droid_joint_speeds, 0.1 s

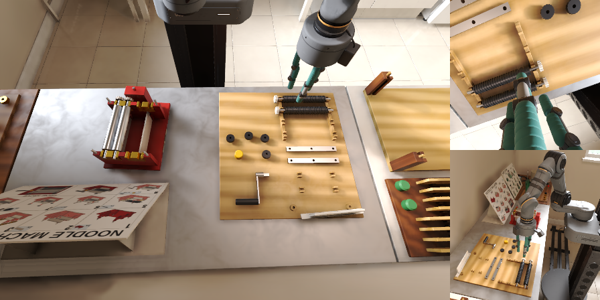R joints -2 -59 27 112 -9 45 27, 383 319 138, 0 5 -100, 35 -94 -5, 43. Torso joints 768. Base. Camera 764 80 632, -37 3 -93, 3 100 2

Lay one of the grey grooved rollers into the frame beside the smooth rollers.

[-0.39, 0.20, 0.53, -0.54, -0.11, 0.20, -0.25, 0.66, 0.000, 0.000, 0.000, 0.00]
